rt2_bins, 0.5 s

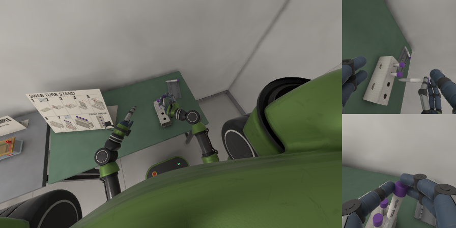R 501 -138 219, 98 10 -15, 13 -96 23, 10, tips 0 -14 145, 12 10 145, -12 17 146. L 443 75 226, 75 -48 -45, 17 -52 84, 93, tips 0 56 146, 12 -55 146, -12 -54 147. Base. Camera 89 -23 832, 42 -16 -89, -36 -93 0

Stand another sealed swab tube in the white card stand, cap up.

0 107 147 116 112 114 161 255 128 126 129 128 130 129 128 129 128 128 128 128 128 128 128 68 128 128 128 128 128 128 128 128 128 128 128 128
